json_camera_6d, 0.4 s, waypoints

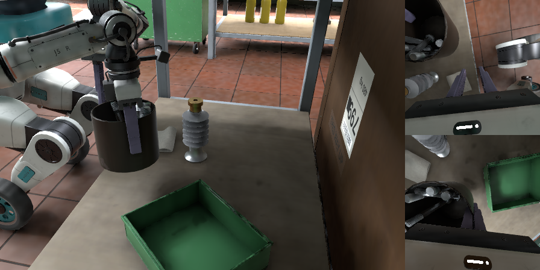R -152 26 745, 3 88 47, 29 44 -85, 3. L -259 -91 925, -3 93 37, -97 -11 21, 40. Camera 580, 1 -85 -53
{"right": {"position": [-0.152, 0.026, 0.745], "rotation": [0.956, -0.166, 0.242, 0.292, 0.437, -0.851], "gripper": 0.003}, "left": {"position": [-0.259, -0.091, 0.925], "rotation": [-0.237, 0.352, -0.906, -0.971, -0.114, 0.209], "gripper": 0.040}}

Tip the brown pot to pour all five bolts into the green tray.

{"right": {"position": [-0.104, 0.010, 0.671], "rotation": [0.927, -0.258, 0.272, 0.327, 0.202, -0.923], "gripper": 0.000}, "left": {"position": [-0.259, -0.091, 0.925], "rotation": [-0.237, 0.351, -0.906, -0.971, -0.113, 0.210], "gripper": 0.040}}
